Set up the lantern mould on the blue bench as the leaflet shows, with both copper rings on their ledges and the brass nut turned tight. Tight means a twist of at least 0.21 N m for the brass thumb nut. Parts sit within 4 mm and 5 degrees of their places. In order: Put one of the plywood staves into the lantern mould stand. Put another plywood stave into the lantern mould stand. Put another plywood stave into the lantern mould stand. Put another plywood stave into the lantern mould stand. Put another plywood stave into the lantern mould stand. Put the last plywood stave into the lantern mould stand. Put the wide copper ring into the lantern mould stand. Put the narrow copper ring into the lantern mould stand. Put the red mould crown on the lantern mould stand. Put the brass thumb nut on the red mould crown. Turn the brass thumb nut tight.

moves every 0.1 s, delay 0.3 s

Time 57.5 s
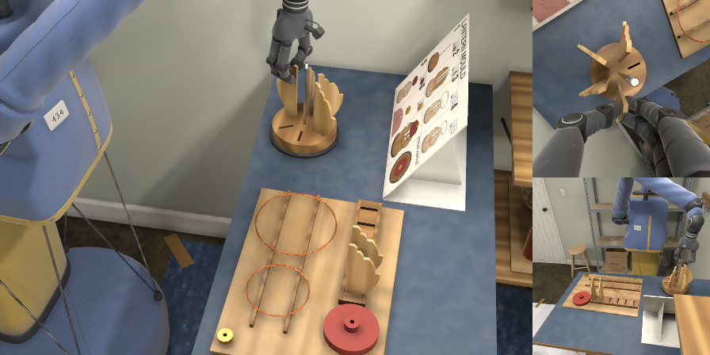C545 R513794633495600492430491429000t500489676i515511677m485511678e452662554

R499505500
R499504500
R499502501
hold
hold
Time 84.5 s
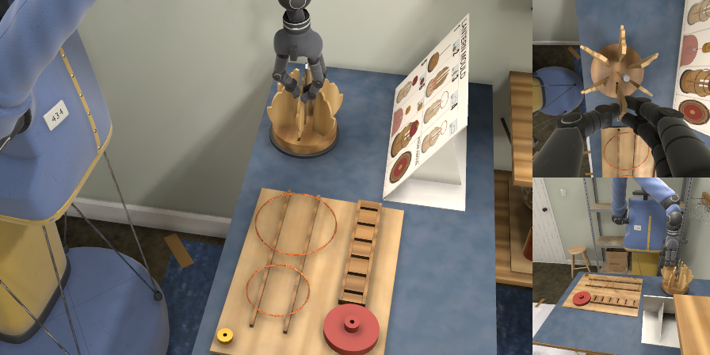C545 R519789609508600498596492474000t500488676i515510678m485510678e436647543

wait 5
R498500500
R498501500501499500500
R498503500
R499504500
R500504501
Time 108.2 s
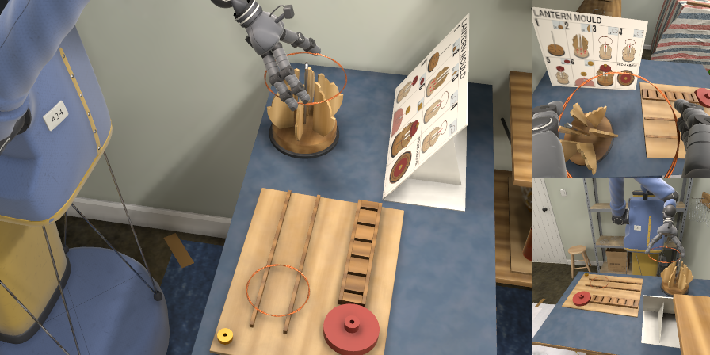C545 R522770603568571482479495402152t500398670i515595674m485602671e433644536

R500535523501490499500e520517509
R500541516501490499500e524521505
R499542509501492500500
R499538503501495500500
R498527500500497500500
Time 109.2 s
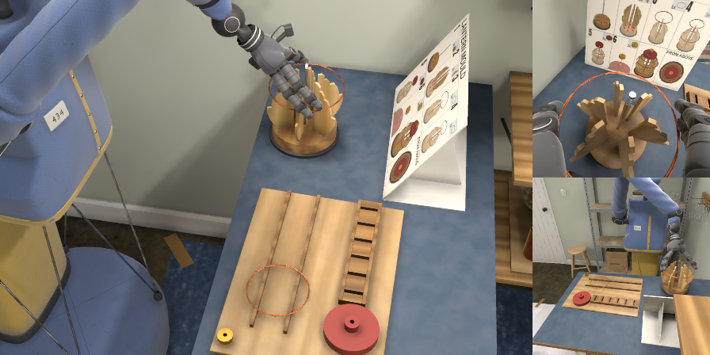C545 R523797624570571501507495400152t500398670i515595674m485602671e450659546

R499499500t500505503m500489505
hold
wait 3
R499501500
R499503500500499500500
R499505500
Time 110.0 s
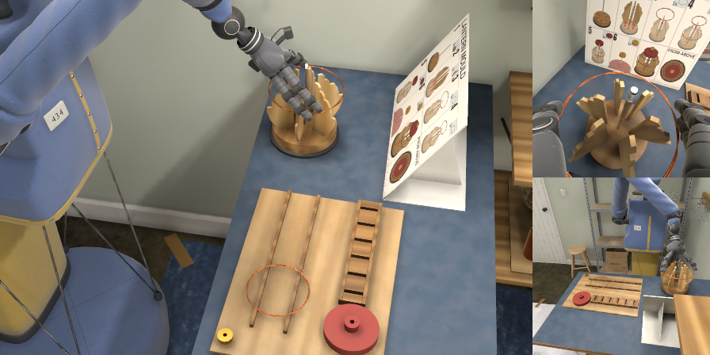C545 R523798624570571501507495400152t500397670i515595674m485602671e451660546

R499505499
R499505500500500501500
R499504500
R499505500
R499505500
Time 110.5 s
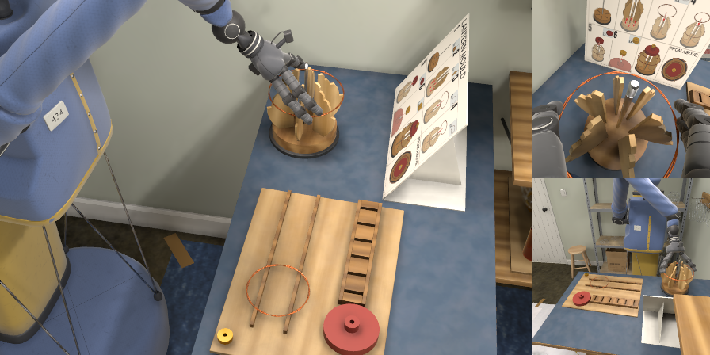C545 R523800623570571502508495400152t500397670i515595674m485602671e452661546

R499505500e502503503
R500505500
R499504501
R499504501
R499504501m500491504
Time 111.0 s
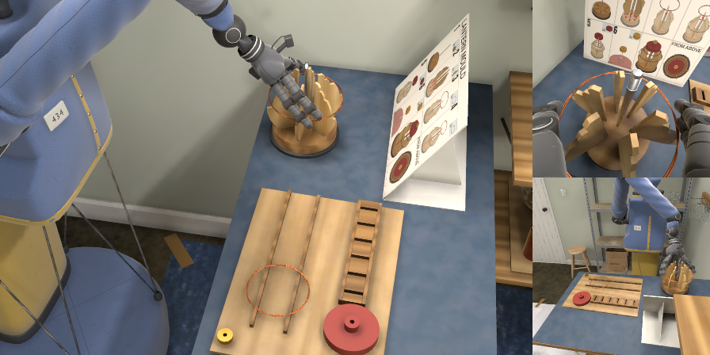C545 R523803623570572502508495400152t500397670i515595674m485602671e453662547

R499503500
R499502500
hold
hold
hold
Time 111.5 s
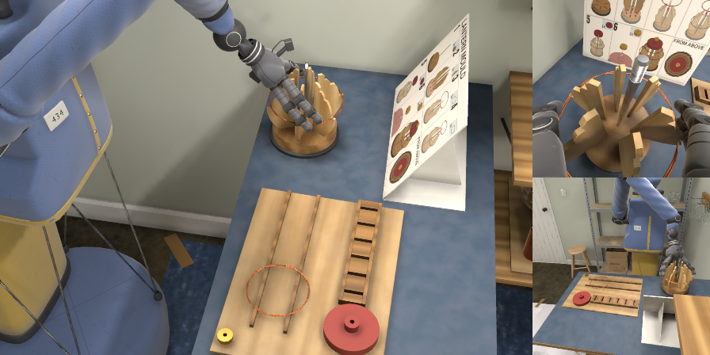C545 R523806623570572502508495400152t500397670i515595674m485602671e454664548

Rt500503502m500494503
Rt500501500m500499500
Rt500499499i500501499m500501499
Rt500498498i500503498m500503498
Rt500496497i500505497m500504497
Rt500494495i500509494m500506495
Rt500494495i500510493m500505496
Rt500496497i500509494
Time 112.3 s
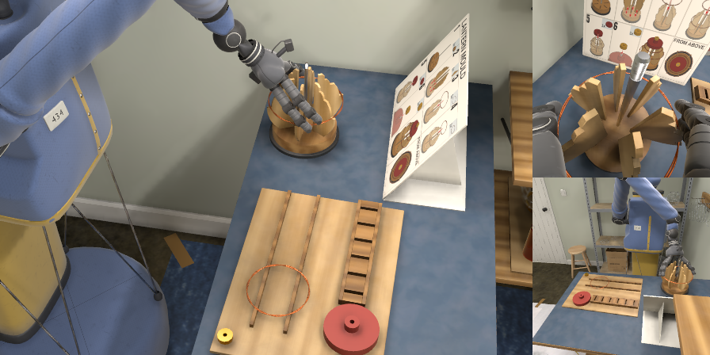C545 R523806623570572502508495400152t500395668i515597673m485604669e454664548

Ri500506496
Ri500504498
hold
hold
hold
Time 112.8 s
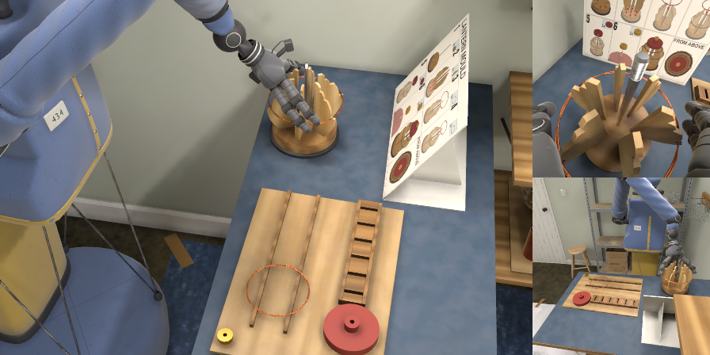C545 R523806623570572502508495400152t500389663i515609665m485609665e454664548

hold
R499497501
R499494501
R499488501
R499481501
R499479500
R499486500
hold
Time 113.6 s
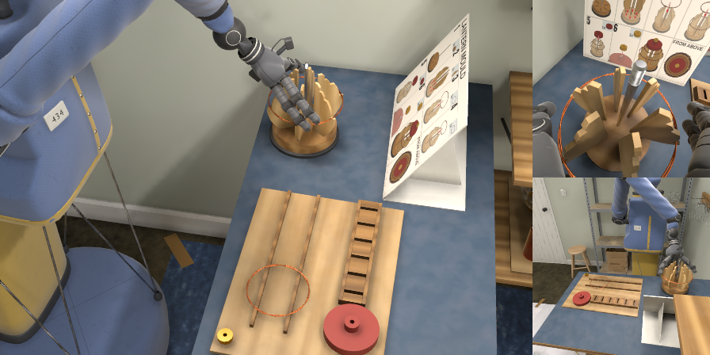C545 R523804623570572502508495400152t500389663i515610665m485609665e453663547

hold
hold
hold
R499487500t500506505i500493505m500494505
R499474499500500501500t500511509i500488509m500489509e488487489
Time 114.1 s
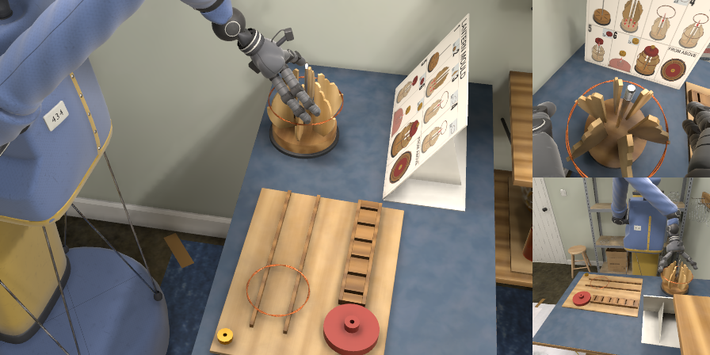C545 R523798623570572502508495400152t500389663i515610665m485609665e451660545

R498460495502500502500t500512509i500488509m500488509
R497453489504500502500t500514509i500488508m500487509
R497453478505500502500t500515506i500487506m500486506
R496461469506499502500t500510503i500493502m500493502e480488437
R494472459508499502500t500501500i500498501m500497501e481495428
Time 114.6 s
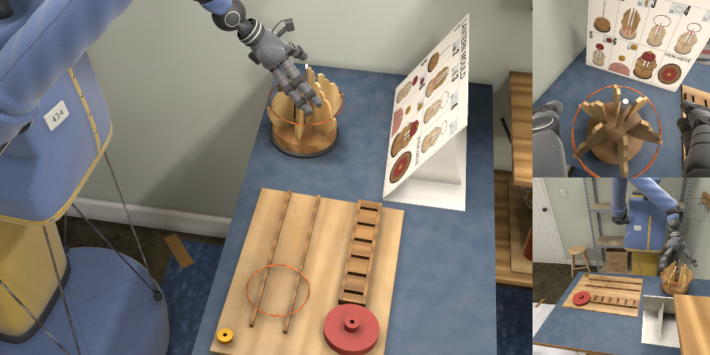C545 R523789623569572503508496400152t500397671i515601672m485601672e446655540

R492483452508499503500t500494498i500495501m500496500e483503422
R492495445507500502500t500502500e486512420
R491504441506500502500t500498500i500493502m500494502e485517421
R490512440505501501500t500505503i500493502m500494502e484520428
R490516440503502500500t500502501i500499500m500499500e484520437
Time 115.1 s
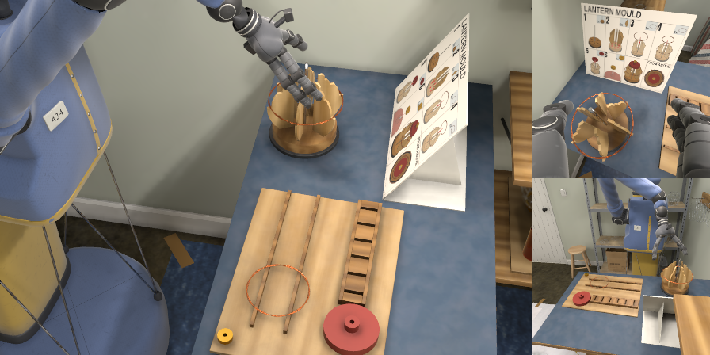C545 R521772605566574512509508401152t500408676i515591677m485590677e435650507

R490521441500504500500t500507502i500498501m500498501e485519449
R491523442497505501500t500508502i500497501m500497501e487517459
R491525443495505501500t500508502i500495501m500495501e489516465
R491526443494506500500t500498499i500501499m500502499e490515469
R491527444494506501500t500496498i500505499m500505499e491514474
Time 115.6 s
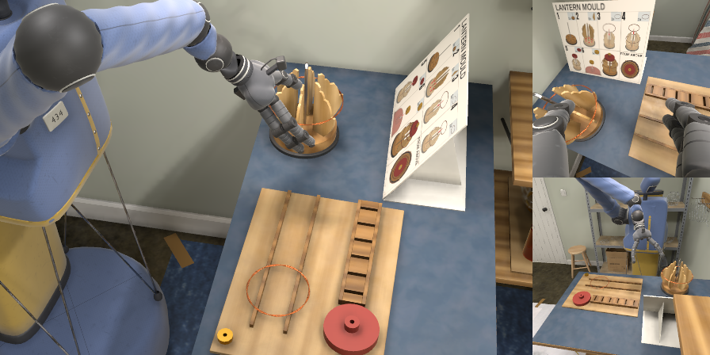C545 R516778573566573516506516401149t500412677i515584679m485583679e427659472

R491528444493507502500e493513478
R491527443492507502500i500503499m500503499e498526469
R491527443491507503500e500533465
R491527442492506504500e494529467
R491527444494506504500e489523471
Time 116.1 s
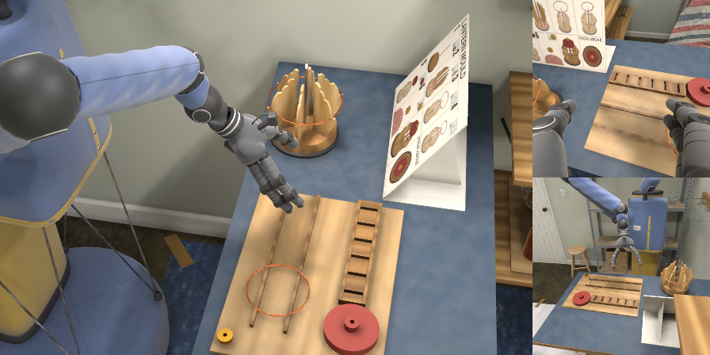C545 R512793542566575503496507400149t500413677i515585679m485585679e421666456

R491528446495505504500e485525468
R492529449497504503500
R494529458498503502500e486544460
R495528468499503502500e491553461
R497522483e498545473
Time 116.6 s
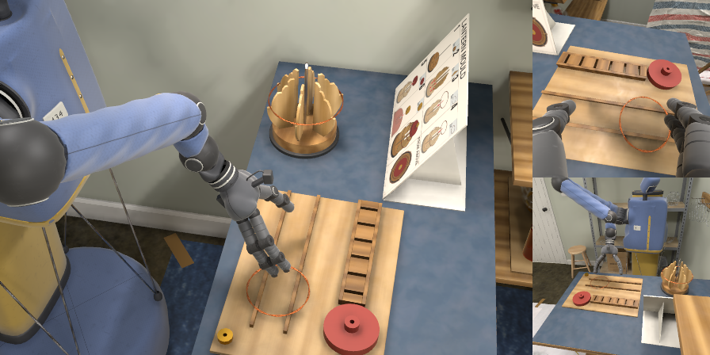C545 R507808511560579488487496401150t500413677i515585678m485586678e416681438

R498515494499501500500e501531484
R499506501e502520491
R499502502e500518492
Re498516491
Re498515492
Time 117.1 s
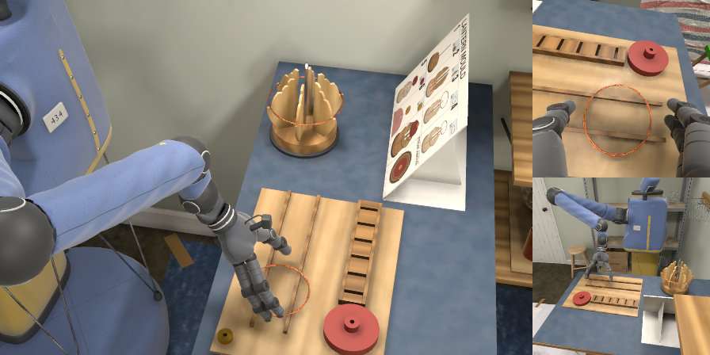C545 R505821496558580485483494402150t500413677i515585678m485586678e412701423

hold
hold
hold
hold
R500499501
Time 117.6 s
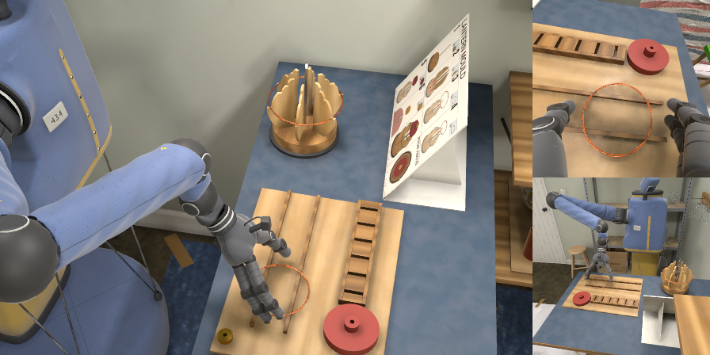C545 R505822496558580485483493402150t500413677i515585678m485586678e413707421

R501500502
R502500504
R502502504
R500503502
R499504501500500499500
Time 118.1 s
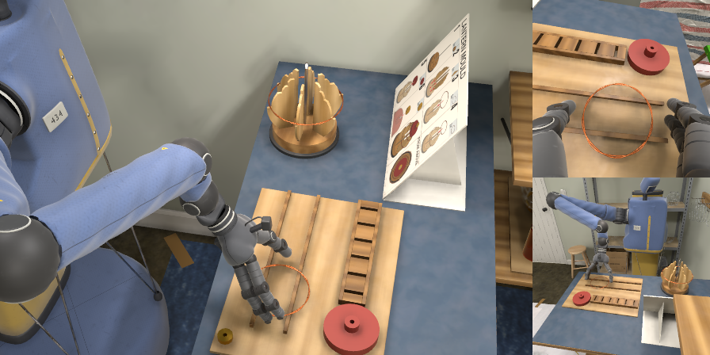C545 R505822496558580485483493402150t500413677i515585678m485586678e413707421

R499504501
R499505501
R500505501
R500505502
R499504502
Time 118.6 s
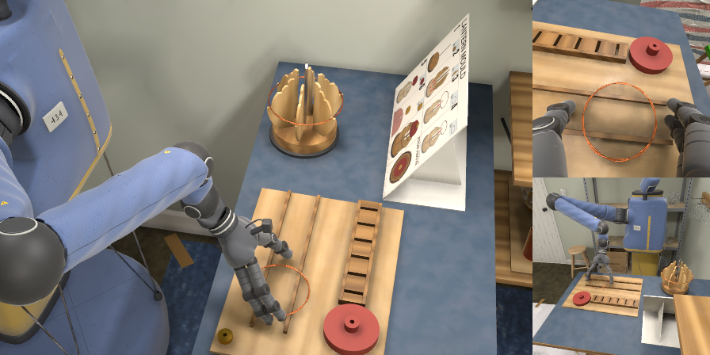C545 R506825497558580485483494402150t500413677i515585678m485586678e415709421

R499504501
R499504501
hold
R499498501
hold
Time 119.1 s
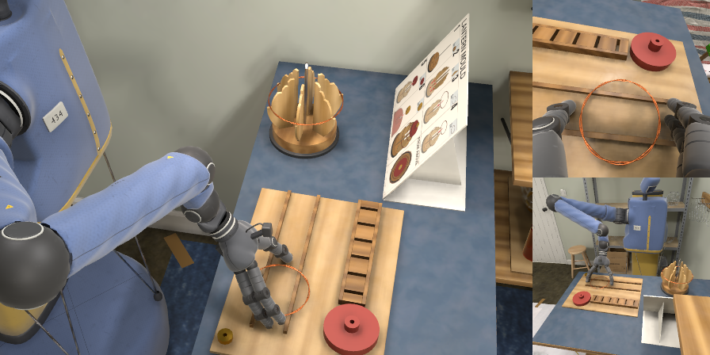C545 R506828497559580485483494402150t500413677i515585678m485586678e416711421

hold
hold
hold
hold
Rt500508500i500492500m500492500
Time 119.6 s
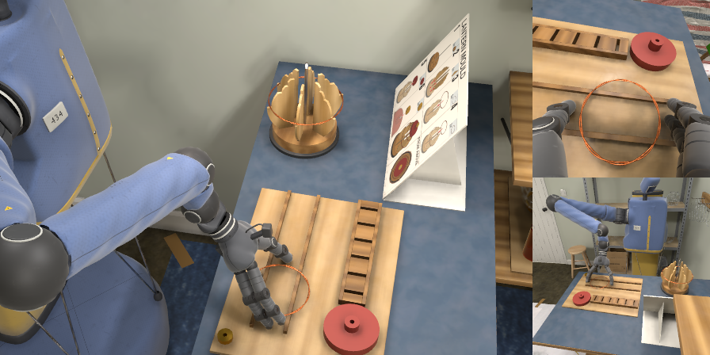C545 R506828497558580485483494402150t500413677i515585678m485586678e415711420

Rt500512500i500488500m500488500
Rt500512500i500488500m500488500
Rt500509500i500488500m500489500
Rt500498500i500500501m500499500
Rt500498501i500500501m500497501
Rt500502502i500499501m500495502
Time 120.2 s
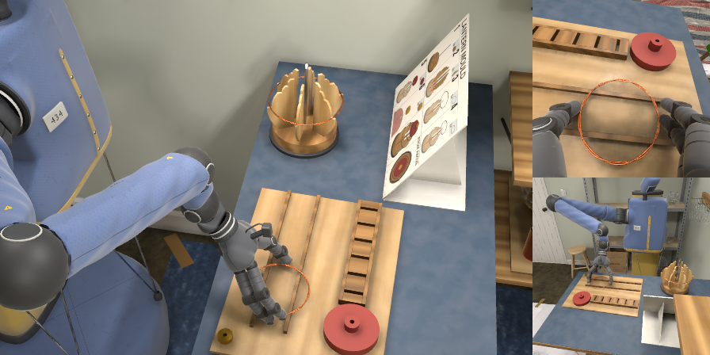C545 R506828497558580485483494402129t500422676i515573678m485576678e415711420

Rt500506503i500495501m500494502
Rm500495501
Rt500509501i500494500m500492500
R500499501
hold
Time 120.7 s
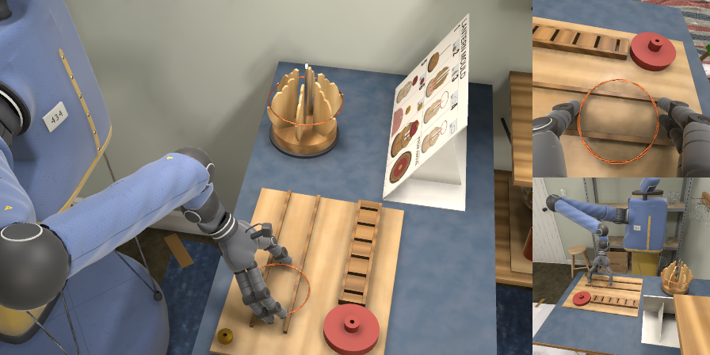C545 R506828497558580485483494402128t500421678i515569679m485574679e415711420

Rt500508501i500497500m500488502
Rt500509501i500497500m500487502
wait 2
R499498501
R499496501
R499492502
R500487502
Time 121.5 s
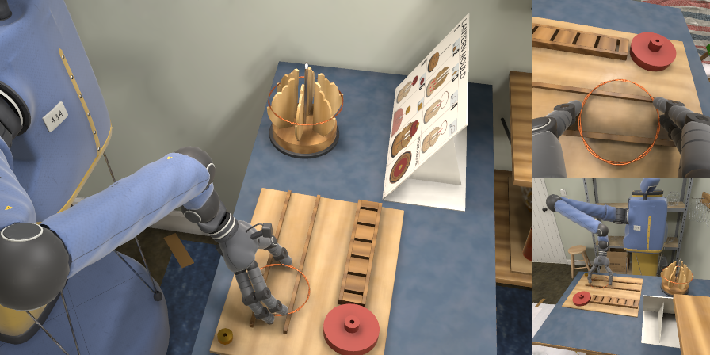C545 R506828497558580485483494402122t500423677i515562679m485575677e416711420

R500484501
R499485501
R499490501
hold
hold
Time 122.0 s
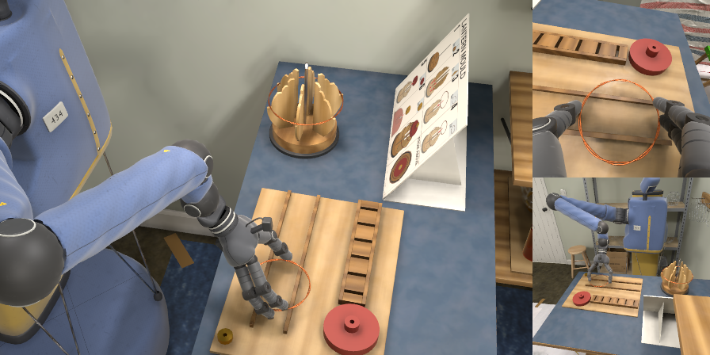C545 R506823497559580485483494402122t500423677i515562679m485575677e414709421

hold
R499491502
R499483503
R500475507500499500500e493487503
R501472514e497482507
